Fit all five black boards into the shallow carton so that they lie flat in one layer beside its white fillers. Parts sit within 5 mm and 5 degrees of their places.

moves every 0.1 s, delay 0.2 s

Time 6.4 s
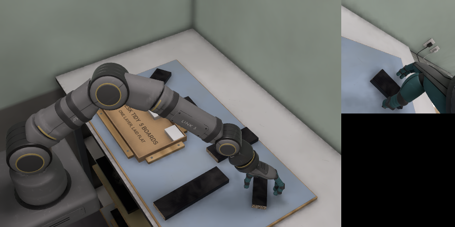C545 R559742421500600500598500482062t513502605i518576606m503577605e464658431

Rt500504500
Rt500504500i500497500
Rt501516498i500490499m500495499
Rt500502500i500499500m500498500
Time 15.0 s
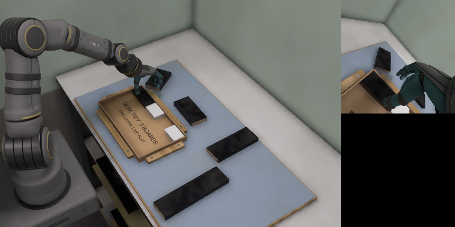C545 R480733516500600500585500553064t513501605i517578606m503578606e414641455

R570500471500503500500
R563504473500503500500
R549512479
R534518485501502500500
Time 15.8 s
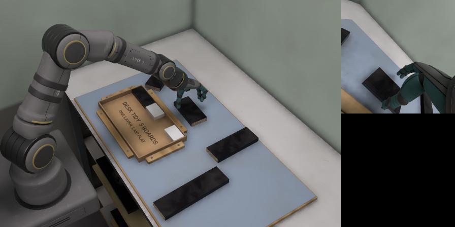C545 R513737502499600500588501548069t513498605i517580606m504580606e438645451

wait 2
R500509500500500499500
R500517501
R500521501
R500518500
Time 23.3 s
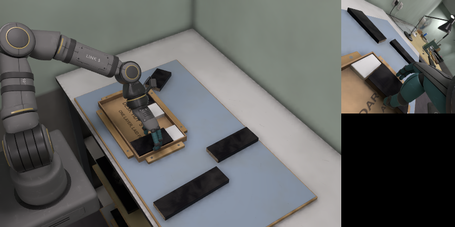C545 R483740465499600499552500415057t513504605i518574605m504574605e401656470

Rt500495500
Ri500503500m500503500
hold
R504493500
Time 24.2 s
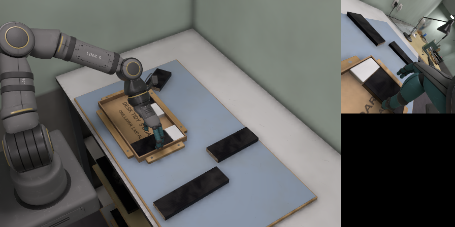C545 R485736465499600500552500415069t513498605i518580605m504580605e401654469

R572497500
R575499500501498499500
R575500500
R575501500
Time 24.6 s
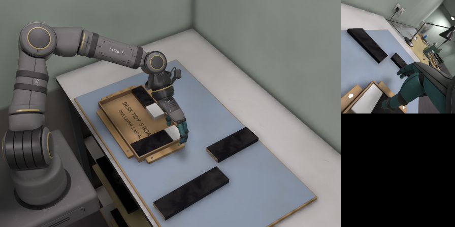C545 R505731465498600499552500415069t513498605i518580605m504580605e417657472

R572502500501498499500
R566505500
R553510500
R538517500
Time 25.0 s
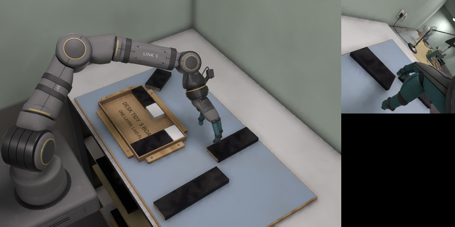C545 R529731465499600499553500415069t513498605i518580605m504580605e438666471

R523518500
R511513500
hold
hold
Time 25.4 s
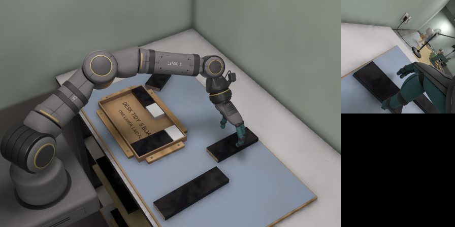C545 R544736465499600500554500416069t513498605i518580605m504580605e452676467

hold
hold
R501509500500500499500
R501517501
R501521501
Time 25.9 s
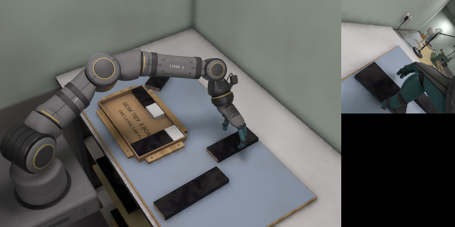C545 R545737465499600500554500416069t513498605i518580605m504580605e453677466

R501518501
R500511500
R500506499
hold
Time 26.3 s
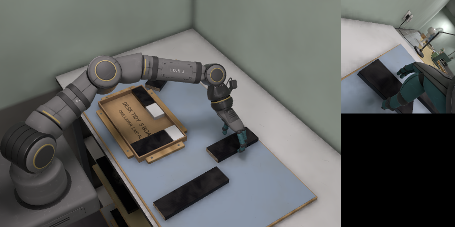C545 R545743466500600500554500416069t513498605i518580605m504580605e454680467

hold
hold
Rt500502500i500498500m500497500
Rt500505500i500495500m500495500
Rm500495500
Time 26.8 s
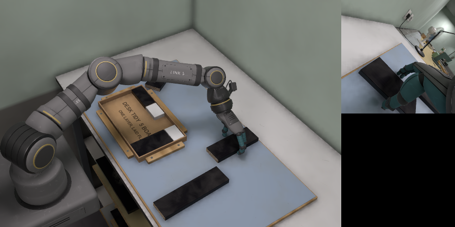C545 R545744465500600500554500416069t513498605i518580605m504580605e454680467

Rt500504500i500496500m500495500
Rt500504500i500495500m500495500
Rt500504500m500495500
Rt500499500i500495500m499500500
Rt500504500i500498500m500499500
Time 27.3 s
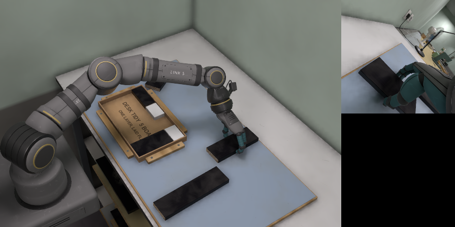C545 R545744465500600500554500416057t513504605i518573605m504573605e454680467

Rt500512500i500494500m500497500
Rt501521498i500490499m500494499
R500498500t501521498i500489499m500493499
R500493500t501521498i500487499m500492499
R500485500t501520498m500491499
R500477499
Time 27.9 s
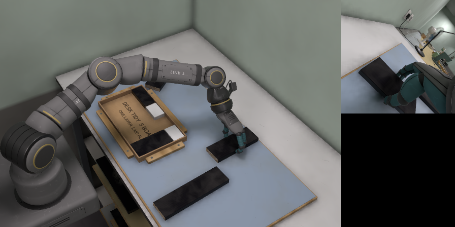C545 R545744466500600500554500416054t513506605i518572605m503573605e454680467

R500474499
R500480499
hold
R501496500
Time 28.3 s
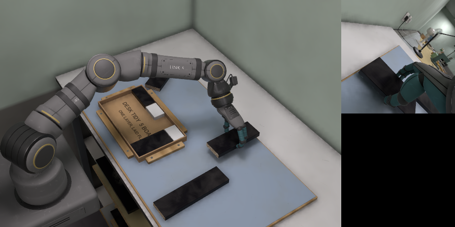C545 R545737465500600500554500416053t513506605i518572605m503572605e453678467

R501498500
hold
hold
R491491504500497500500
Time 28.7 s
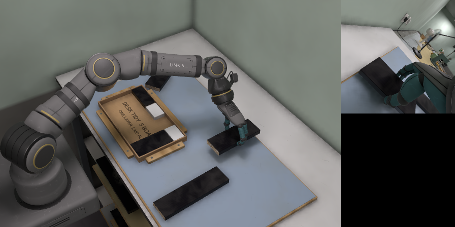C545 R545736466500600500554500416053t513506605i518572605m503572605e453677466

R481483509500493500500
R468481516500484500500
R458487520500477500500e447463514
R450494524500471500500
R446498525500468500500
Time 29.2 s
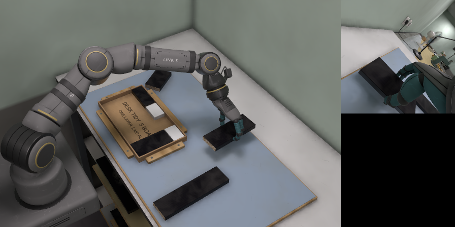C545 R540732468501600500560500420053t513506605i518572605m503572605e447671469

R445499526499467500500
R444500526499466501500
R445500526499466501500
R445500526500466501500
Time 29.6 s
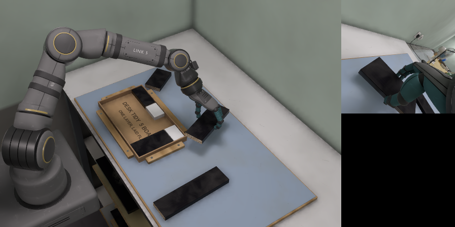C545 R524730477501600500584499446053t513506605i518572605m503572605e428658470

R445500526500467501500
R445500527500467501500
R445500527500467501500
R446500527500466501500
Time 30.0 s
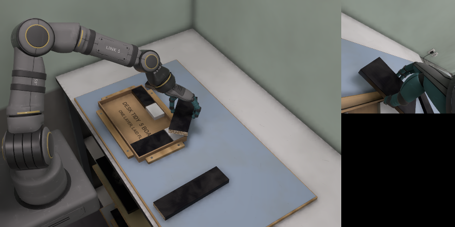C545 R505730486501600500598499482053t513506605i518572605m503572605e414647463

R446500526500466501500
R446500526499467501500
R447503525499470501500
R451507524500475500500
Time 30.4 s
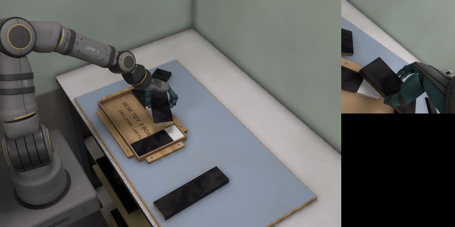C545 R487731495501600500598499520053t513506605i518572605m503572605e407639453

R463515518500483500500
R475521512500490501500
R487518506500496501500
hold
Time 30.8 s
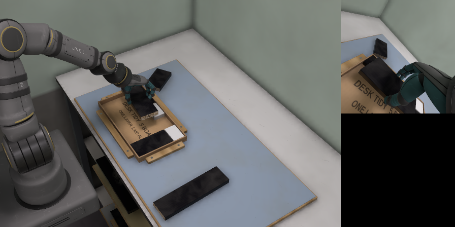C545 R471733503501600499587499549053t513506605i518572605m503572605e404637447

hold
R501500499
hold
hold
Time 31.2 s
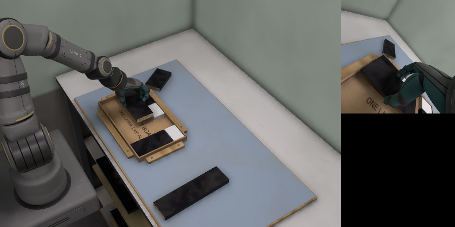C545 R467737505500600499586500552053t513506605i518572605m503572605e404638449

R501505499
R500509500
R501510500
R501506502
R502502502
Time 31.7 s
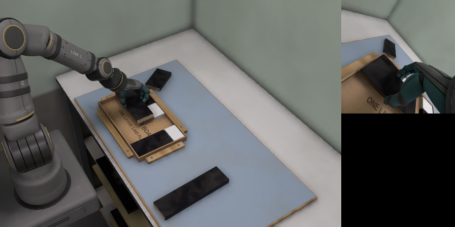C545 R467739505500600499586500552053t513506605i518572605m503572605e404639450

hold
hold
R501500500
hold
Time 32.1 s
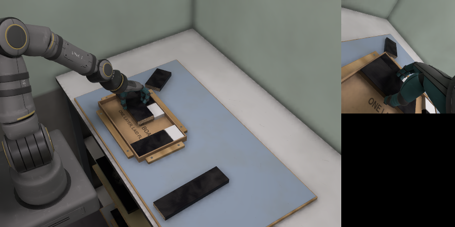C545 R468740505500600499586500552053t513506605i518572605m503572605e404639452

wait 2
Rt501515499i499490499m500494499
Rt500505500i500497500m500498500
Rt500499500i500501500m500501500
Rt500499500
Rt500499500i500502500m500502500
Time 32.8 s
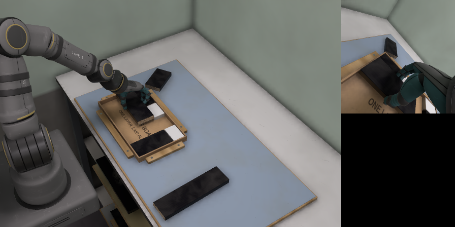C545 R468741505500600499586500552055t513505605i518572605m503572605e404639452

Rt500498500i500502500m500503500
Rt500494500i500507500m500507500
Rt500495500
hold
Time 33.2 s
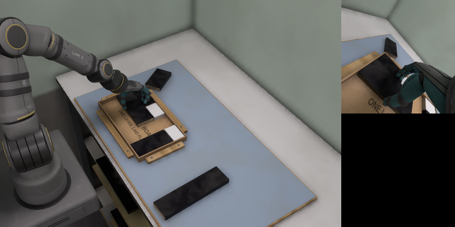C545 R468740505500600499586500552059t513503605i518575605m503575605e404639452

Rm500501500
R501498500
R503487504500503500500
R505476509501507500500
R510473518501514501500
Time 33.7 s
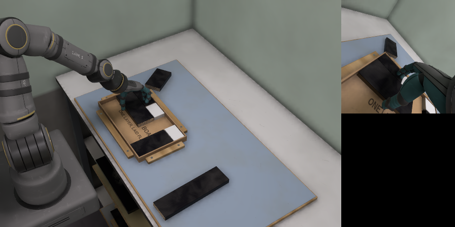C545 R468740505500600499586500552069t513498605i518580605m503580605e404639452

R514478526502522501500
R519487534502528501500
R521493539502532500500
R521497541503533500500
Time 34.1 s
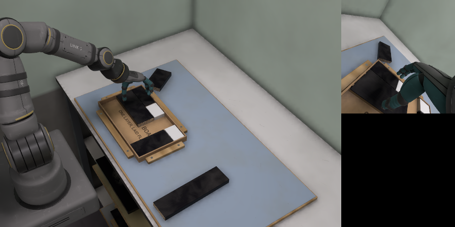C545 R470733510499600500592500540069t513498605i518580605m503580605e402640453

R521499542503534500500
R521500542503533500500
R521501541503533500500
R520503539503530499500
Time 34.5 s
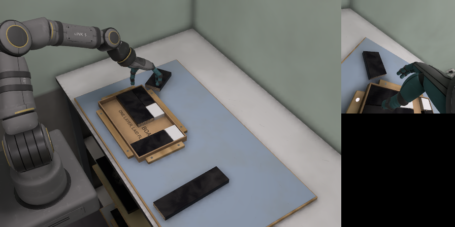C545 R477731523500600503600500504069t513498605i518580605m503580605e400653468

R518506535503527499500
R514513529502520499500
R510519522501512500500
R506516513501505500500
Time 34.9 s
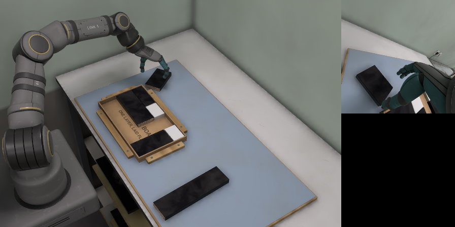C545 R484732537502600506595500468069t513498605i518580605m503580605e409670479

R503509506
hold
hold
hold
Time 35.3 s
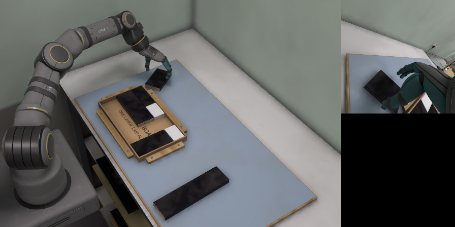C545 R487737542503600506591500458069t513498605i518580605m503580605e418680483

R500508500
R500516500
R500520500
R501518501
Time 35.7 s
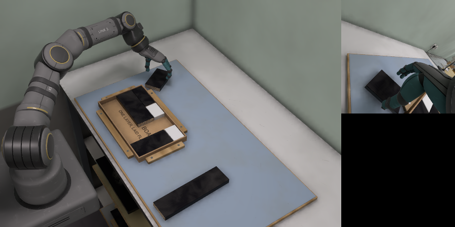C545 R486739543503600506591500458069t513498605i518580605m503580605e418680483

R500511500
hold
R500501499
hold
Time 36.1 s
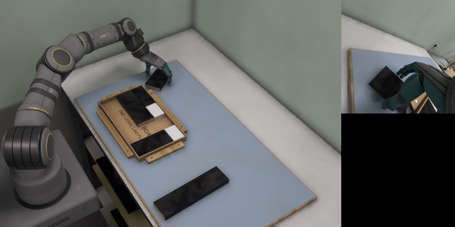C545 R487744543503600506591500458069t513498605i518580605m503580605e418684483

hold
Rt500505500i500495500m500495500
hold
Rt500505500i500495500m500495500
Rt500505500i500495500m500495500
Rt500505500i500495500m500495500
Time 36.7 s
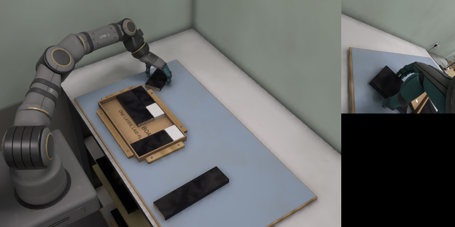C545 R486744543503600506591500458062t513502605i518576605m503577605e418684483

Rt500505500i500495500m500495500
Ri500498500m500499500
Rt500512500i500493500m500497499
Rt500520499i500489500m500495499
Rt501521498i499488499m500494499
R501496500i499487499m500493499
R501489500
R501481500
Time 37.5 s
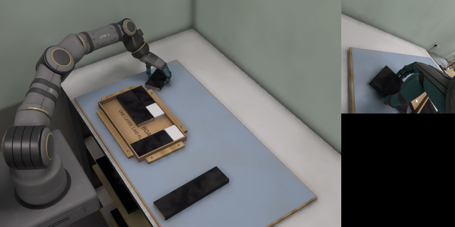C545 R486744543503600506591500458054t513506605i518572605m503573605e418684483

R500475499
R500476499
hold
hold
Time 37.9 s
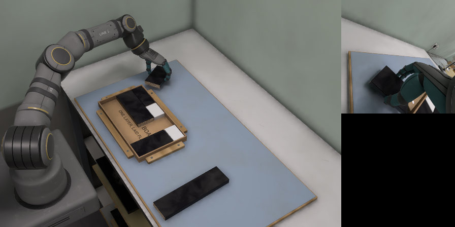C545 R487740543503600506591500458053t513506605i517572605m503573605e418682483

R501497499
hold
hold
R500491489500503501500
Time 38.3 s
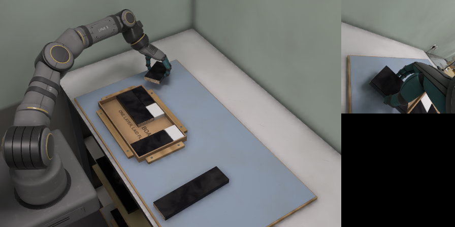C545 R486736543503600506591500458053t513506605i517572605m503573605e418680482

R500483476501506501500
R500481456501512502500
R500487439502518503500
R500494427502522503500e472467485
